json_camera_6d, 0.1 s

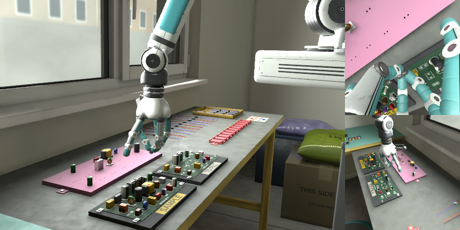R -59 94 1031, -4 98 18, 90 11 -41, 5, tips 0 -10 146, 93 -30 144, 6 8 147, -7 9 146, -93 -30 144. Camera 348, 3 -98 -18
{"arm": {"position": [-0.059, 0.094, 1.031], "rotation": [0.426, -0.151, 0.892, 0.904, 0.110, -0.413], "gripper": 0.005, "thumb": [0.000, -0.010, 0.146], "index": [0.093, -0.030, 0.144], "middle": [0.006, 0.008, 0.147], "ring": [-0.007, 0.009, 0.146], "little": [-0.093, -0.030, 0.144]}}

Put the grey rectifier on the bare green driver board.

{"arm": {"position": [-0.013, 0.101, 1.036], "rotation": [0.426, -0.154, 0.891, 0.904, 0.104, -0.414], "gripper": 0.000, "thumb": [0.000, 0.002, 0.139], "index": [0.089, -0.029, 0.146], "middle": [0.000, -0.003, 0.140], "ring": [0.000, 0.001, 0.141], "little": [-0.089, -0.029, 0.146]}}
